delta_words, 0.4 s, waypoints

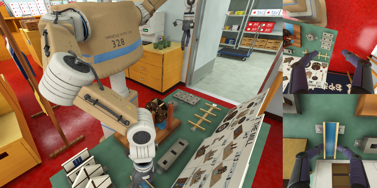R -12 565 240, 0 100 0, 71 0 70, 29, tips 0 -22 146, 0 23 146. L 262 235 886, 0 100 0, 51 0 86, 66, tips 0 42 146, 0 -41 146. Base. Camera 597, -2 55 84, 100 4 0

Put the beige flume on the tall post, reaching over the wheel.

R up 23 close 15t500513495i500481493 L right 0 cw 1 open 1t500500500i500500500 B500500501
